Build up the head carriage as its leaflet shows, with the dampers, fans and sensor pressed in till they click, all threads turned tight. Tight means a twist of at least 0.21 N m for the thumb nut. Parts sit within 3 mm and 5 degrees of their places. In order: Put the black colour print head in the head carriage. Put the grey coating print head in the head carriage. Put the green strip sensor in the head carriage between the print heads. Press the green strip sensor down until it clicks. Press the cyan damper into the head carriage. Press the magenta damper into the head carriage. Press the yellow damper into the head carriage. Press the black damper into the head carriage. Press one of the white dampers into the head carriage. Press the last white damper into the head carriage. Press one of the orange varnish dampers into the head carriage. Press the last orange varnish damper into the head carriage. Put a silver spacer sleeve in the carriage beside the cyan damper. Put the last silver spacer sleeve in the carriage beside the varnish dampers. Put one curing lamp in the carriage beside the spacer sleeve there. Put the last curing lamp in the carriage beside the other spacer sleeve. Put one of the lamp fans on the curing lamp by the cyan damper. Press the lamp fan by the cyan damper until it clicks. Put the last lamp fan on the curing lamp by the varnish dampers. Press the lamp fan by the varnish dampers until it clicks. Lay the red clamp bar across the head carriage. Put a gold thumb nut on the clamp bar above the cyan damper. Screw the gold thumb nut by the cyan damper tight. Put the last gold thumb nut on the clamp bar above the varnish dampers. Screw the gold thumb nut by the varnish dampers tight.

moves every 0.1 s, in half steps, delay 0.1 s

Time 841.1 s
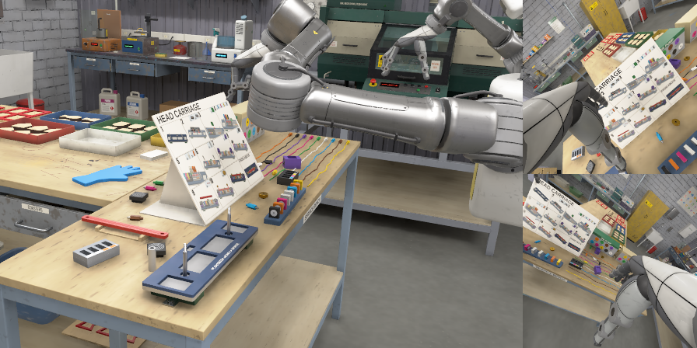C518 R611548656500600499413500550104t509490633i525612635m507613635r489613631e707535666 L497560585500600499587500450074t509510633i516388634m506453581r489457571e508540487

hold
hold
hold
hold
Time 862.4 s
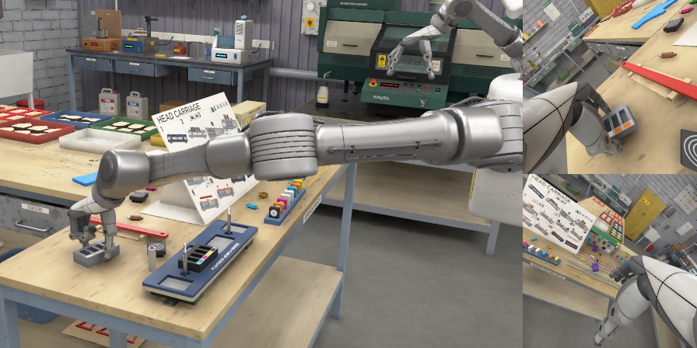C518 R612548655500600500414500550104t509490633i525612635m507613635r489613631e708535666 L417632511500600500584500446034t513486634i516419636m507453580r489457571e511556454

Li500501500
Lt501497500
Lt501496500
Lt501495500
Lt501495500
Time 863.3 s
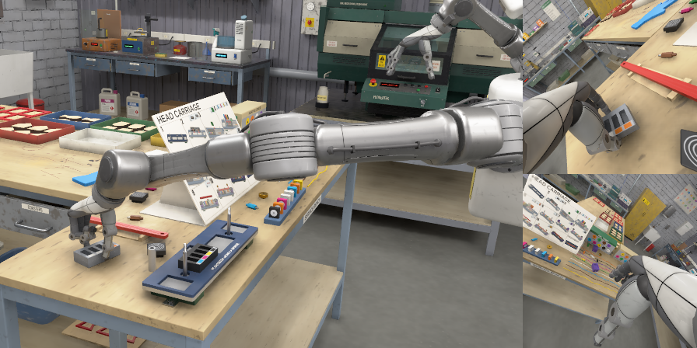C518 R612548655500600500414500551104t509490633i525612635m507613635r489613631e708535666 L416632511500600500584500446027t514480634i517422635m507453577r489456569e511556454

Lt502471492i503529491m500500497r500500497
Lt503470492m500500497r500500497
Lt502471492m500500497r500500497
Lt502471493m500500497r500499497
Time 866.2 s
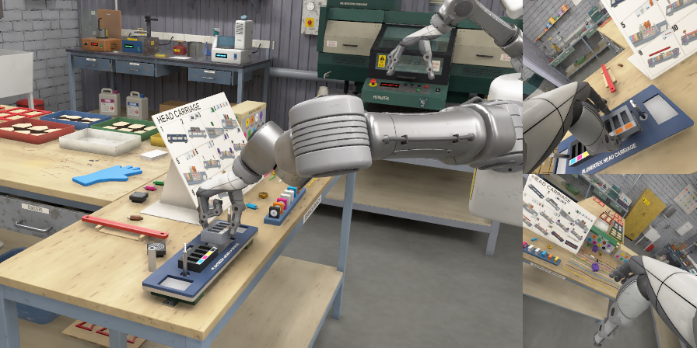C518 R611548655500600500414500550104t509490633i525612635m507613635r489613631e708535666 L481621518500600500596500470027t514480634i515423635m507452568r489454560e525545427

Lt500470492
Lt500470492
Lt499471492
Lt499471492
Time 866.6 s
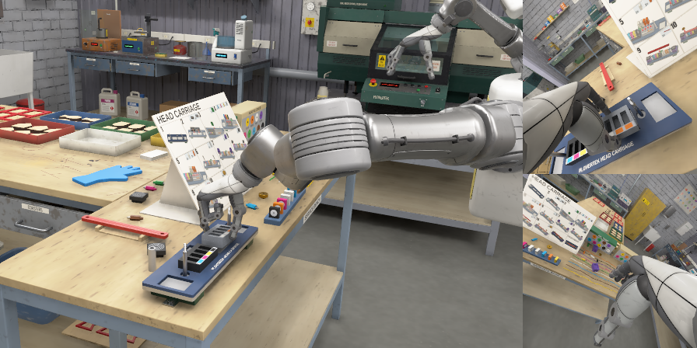C518 R612548655500600500414500550104t509490633i525612635m507613635r489613631e708535666 L481622518500600500595500470027t514480634i515423635m507452568r489454560e525545427

Lt499471492
L500498498t499470492
Lt499470492
Lt499471492i505528491
Lt499471492
Lt499471492
Lt499471492
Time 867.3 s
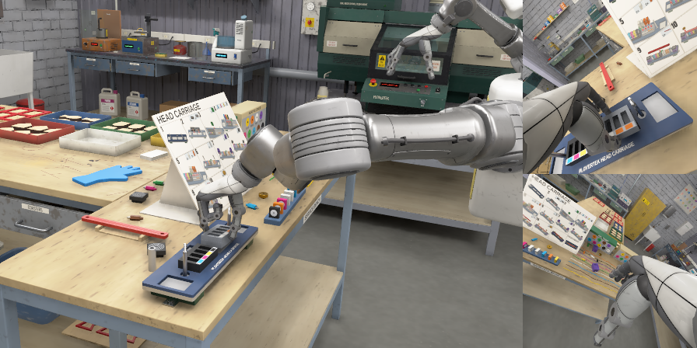C518 R612548655500600500414500550104t509490633i525612635m507613635r489613631e708535666 L481622518500600500595500470027t514480634i517423635m507452568r489454560e525545427

L502496500t499471492
L502494500t499471492
Lt499471492
L500494498t499471492
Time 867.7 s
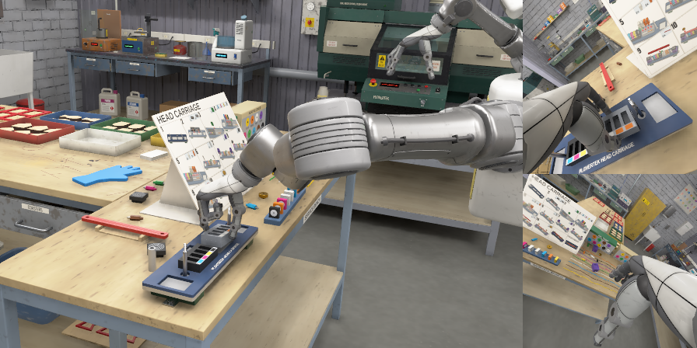C518 R612548655500600500414500550104t509490633i525612635m507613635r489613631e708535666 L481621518500600500595500470027t514480634i517423635m507452568r489454560e525545427

Lt499471492
Lt499471492
Lt499471492
L500500498506500502500t499471492
L500500496514498503500t499471492
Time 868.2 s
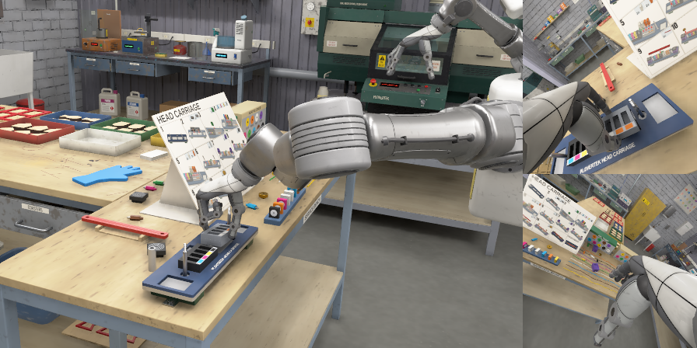C518 R612548655500600500414500550104t509490633i525612635m507613635r489613631e708535666 L481621518500600500595500470027t514480634i517423635m507452568r489454560e525545426

L500500494516498503500t499471492
L500498494516498503500t499471492
L500502496t499471492
L500508498504500500500t499471492
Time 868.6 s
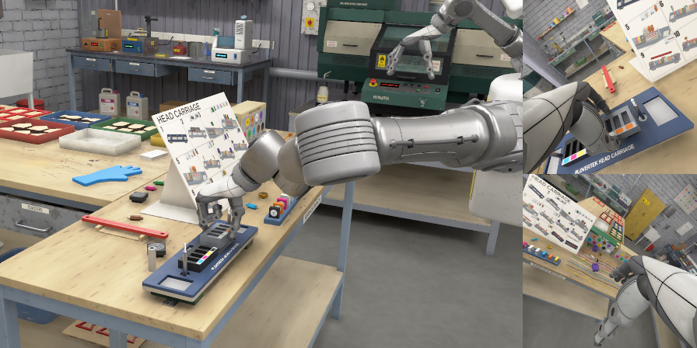C518 R612548655500600500414500550104t509490633i525612635m507613635r489613631e708535666 L481621518498599511596505472027t514480634i517423635m507452568r489454560e528546422

L500510498t499471492
L502510498t499471492
L502508500t499471492
L502508500t499471492
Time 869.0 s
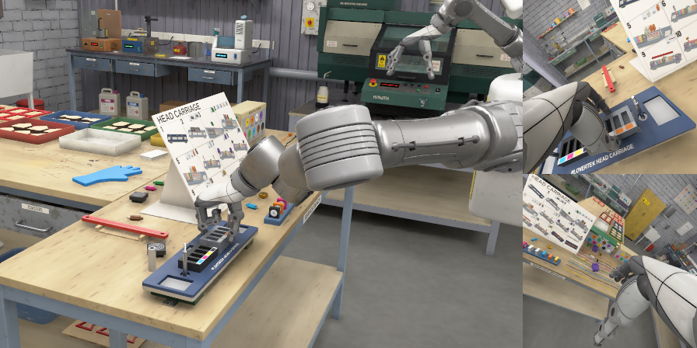C518 R612548655500600500414500551104t509490633i525612635m507613635r489613631e708535666 L480624518498599512596505472027t514480634i517423635m507452568r489454560e527547423

Lt499471492
Lt499470492
L502500498t499471493
Lt499471493
Lt499471492
Ri499500500m500493500r500498500 Lt499471492
Ri496500500m499472494r499479500 Lt499471492
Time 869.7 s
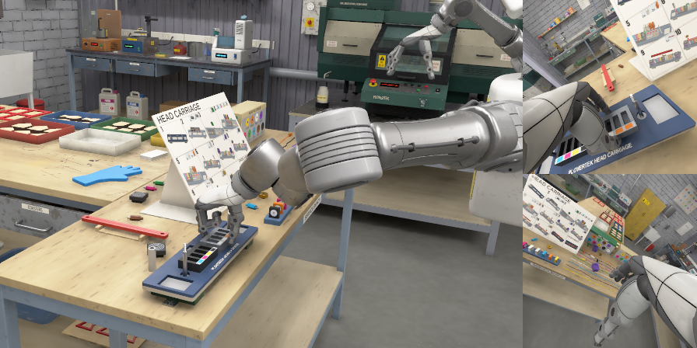C518 R612548655500600500414500550104t509490633i525612635m507613635r489613631e708535666 L481625518498599511596505472027t514480634i517423635m507452568r489454560e527547423

Ri493500500m499446474r499445485 Lt499471493
Ri493500499m500444451r500437458 Lt499471493
Rm501465457r501454444 Lt499471493
Rm501488471r502483456 Lt499471492
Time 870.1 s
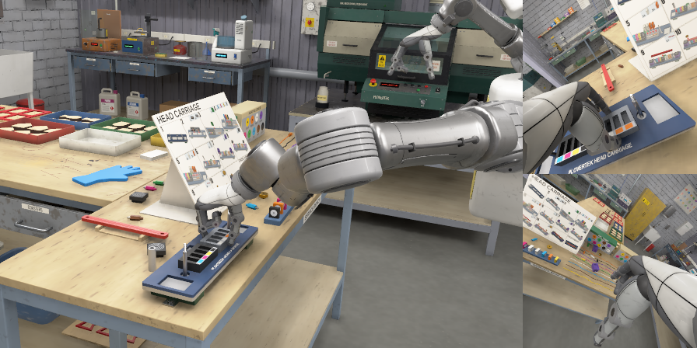C518 R612548655500600500414500551075t509490633i518609635m506552599r488551604e708535666 L481625518498599511596505472027t514480634i517423635m507452568r489454560e527547423

Lt499471492
Rm500499495r501500493 Lt499471492
Rt501504501i500501500 Lt499478495i503522494
Rt501507501i499498500 Lt500492499i501508499
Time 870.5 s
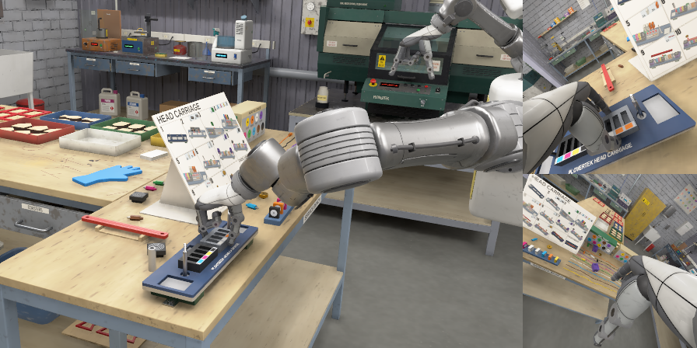C518 R612548655500600500414500550071t509490633i517608636m506547581r490543572e708535666 L481625518498599511596505472027t514480634i517423635m507452568r489454560e527547423

Rt502510501i500494500m500500499 Lt500501500i499500500
Rt502510500i500491500 Li500499500
Rt502510500i500490500 Lt500501500
Rt502509500i500490500 Li501500500
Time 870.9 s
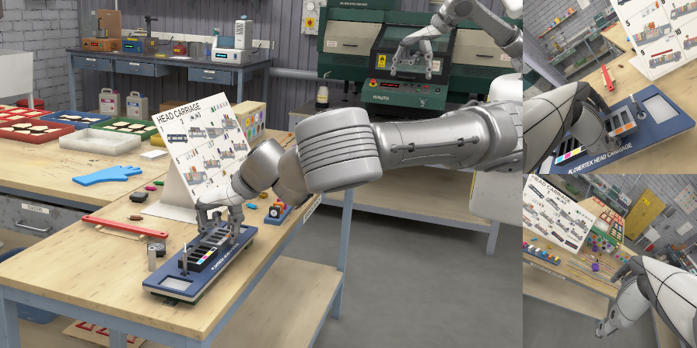C518 R612548655500600500414500550055t511502634i517600636m506547580r490543571e708535666 L481625518498599511596505472030t513482634i517420635m507452568r489454560e527547423

Rt502510500i500490500 Lt500503500i500498500
Rt502510500i500491500 Lt499506500i499493500m500501504r500501503
Rt502510500i500491500 Li499491500m500501507r500501506
Rt502509500i500490500 Lt500502500i500494500m500502508r500501506
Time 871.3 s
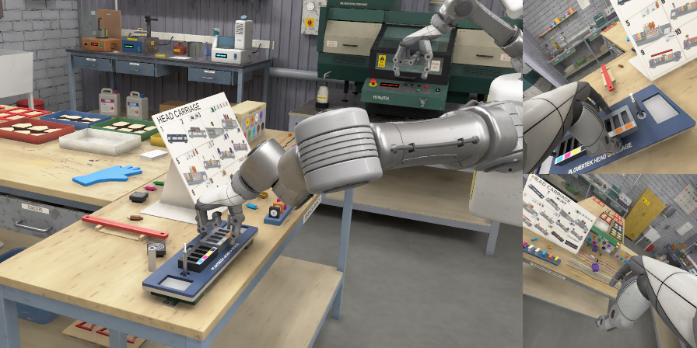C518 R612548655500600500414500550038t513514634i516588636m506547580r490543571e708535666 L481625518498599511596505472036t513486634i517416636m507452570r489454561e527548423

Rt502508500i500489499 Li500498500m500500507r500501506
Rt501507500i500494499 Lm500500505r500501505
Rt501507500i500494500 Lt500499500r500501504
Rt500507498i501488498m500500499r500501499 Lm500500502r500501503
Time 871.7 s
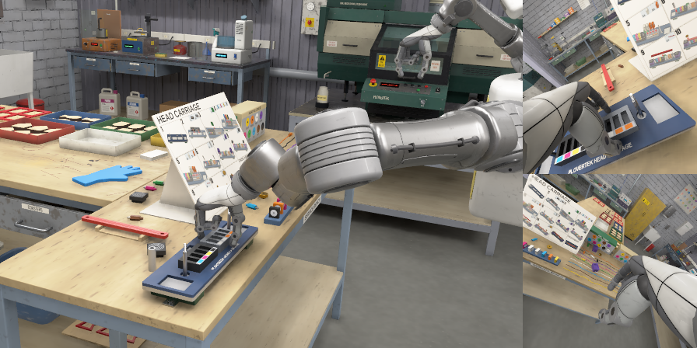C518 R612548655500600500414500550023t514523634i517577635m507547580r490543571e708535666 L481625518498599511596505472038t512487634i516412636m507453579r489456569e527548423

Rt500499500i499500500m500500501r499500500
Rt500499500i499500500
Rt500507499i500494499m500501500r499500500
Rt502525493i504475492m500500497r500500497
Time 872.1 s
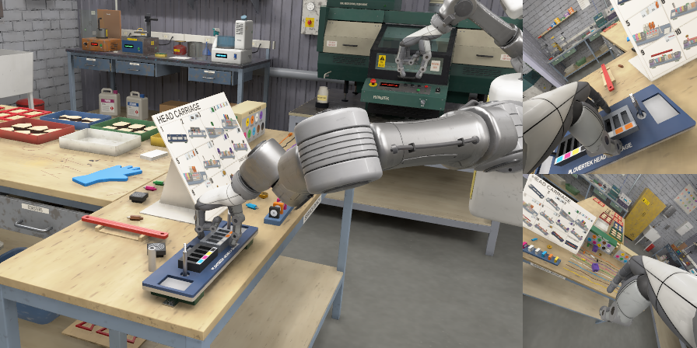C518 R612548655500600500414500550019t514525634i516574635m507547581r489543571e708535666 L481625518498599512596505472038t513486634i516412636m507453580r489457571e527548423

Rt500501500i500501500m500500499r501500500
Rt499493502m500500501
L502496498
L502484498
